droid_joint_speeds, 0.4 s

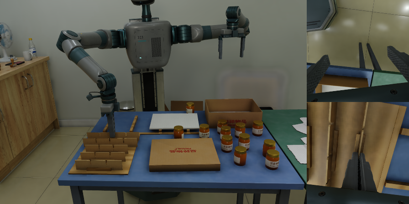R joints 100 33 -127 81 -76 60 145, 689 -278 35, 0 0 -100, -97 24 0, 2. L joints 102 99 -73 137 -70 110 -138, 292 485 279, 0 0 -100, -2 100 0, 128. Torso joints 681. Base. Camera 1837 -229 603, -93 13 -35, 15 99 -5

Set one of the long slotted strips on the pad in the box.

[0.12, 0.03, 0.02, 0.05, 0.04, 0.11, 0.00, 1.00, 0.00, 0.00, 0.00, 0.00, 0.00, 0.00, 0.00, 0.00, 0.000, 0.000, 0.000, 0.000]
